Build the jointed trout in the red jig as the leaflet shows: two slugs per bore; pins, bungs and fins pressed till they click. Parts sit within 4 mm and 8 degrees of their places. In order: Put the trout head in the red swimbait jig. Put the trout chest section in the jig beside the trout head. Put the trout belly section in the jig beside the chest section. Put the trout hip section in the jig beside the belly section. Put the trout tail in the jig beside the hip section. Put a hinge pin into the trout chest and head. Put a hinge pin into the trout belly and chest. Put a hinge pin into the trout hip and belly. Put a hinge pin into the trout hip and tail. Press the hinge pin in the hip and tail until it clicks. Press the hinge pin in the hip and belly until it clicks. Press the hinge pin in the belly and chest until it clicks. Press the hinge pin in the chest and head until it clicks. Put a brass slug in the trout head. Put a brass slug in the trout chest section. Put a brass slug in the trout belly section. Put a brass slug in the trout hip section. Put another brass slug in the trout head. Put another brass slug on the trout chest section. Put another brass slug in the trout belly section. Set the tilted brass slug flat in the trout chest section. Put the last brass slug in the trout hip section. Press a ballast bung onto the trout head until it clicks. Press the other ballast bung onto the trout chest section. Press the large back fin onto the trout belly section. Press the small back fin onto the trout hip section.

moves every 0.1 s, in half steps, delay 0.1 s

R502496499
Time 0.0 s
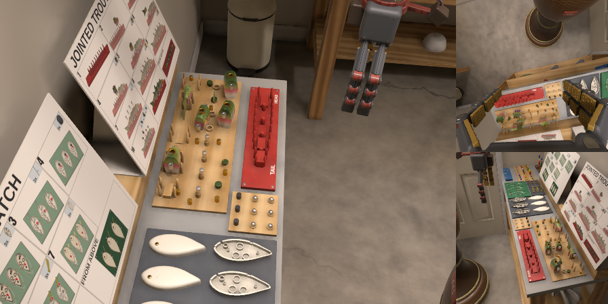C549 R562640413501600499470500405132e625509356

B503497500
B509490500
B517481500
B525473500
B531466500
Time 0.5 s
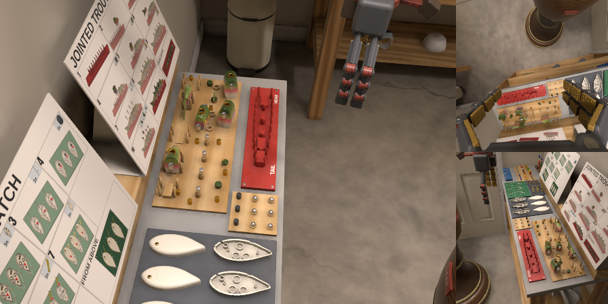C549 R558640421501600500470500405132e620509366

R501500504 B534462500
B536461500
B535462499
B530466499
B524473500
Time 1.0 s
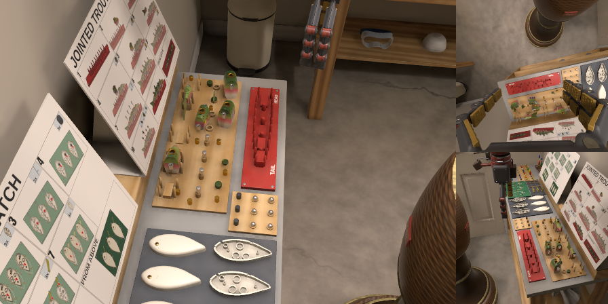C549 R546640447501600499470499405132e610509390

B517482500
B508491500
hold
hold
hold
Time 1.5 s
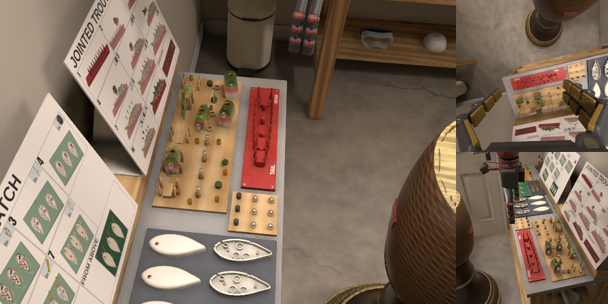C549 R544640452501600499470500405132e607509396

hold
R487504498500506500460
R474508488500516500460
R455516474500528500460
R437524465501538502500
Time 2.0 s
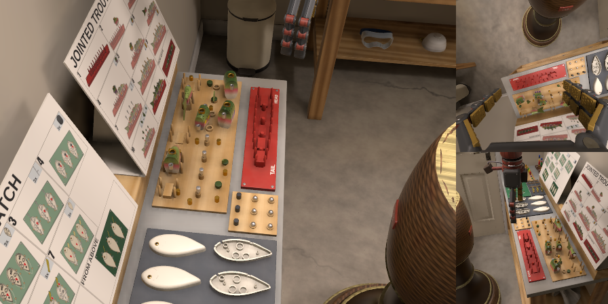C549 R538642450501600499459500409129e603510397

R421530458501544502460
R414532456501550502460
R412536455499552503460
R412536455499552503460
R413538457499552503460
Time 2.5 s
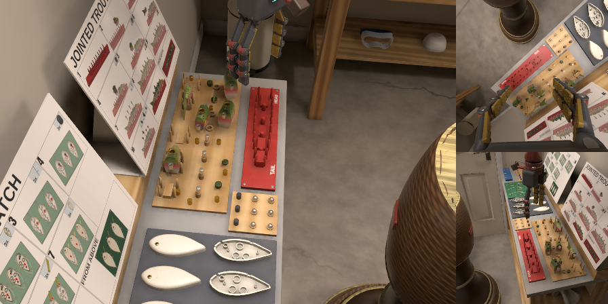C549 R517651440501600500425501434092e590515399

R414538456499552503460
R414542456499552503460
R415542458501552504467
R415544458501550504500
R418542459499548504500
